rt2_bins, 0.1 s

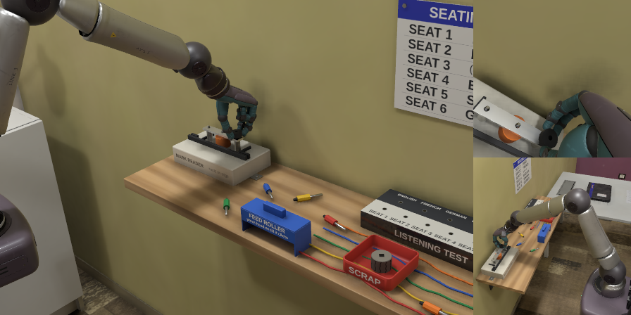R 667 -21 94, -1 0 -100, 100 5 -1, 18, tips 14 29 124, 24 63 125, 6 62 125, -10 42 57, -22 42 51. Base. Camera -115 -1101 701, 52 72 -45, 79 -61 -8

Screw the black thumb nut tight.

0 128 128 128 128 128 97 246 129 128 128 128 128 128 128 128 128 128 128 128 128 128 128 128 128 128
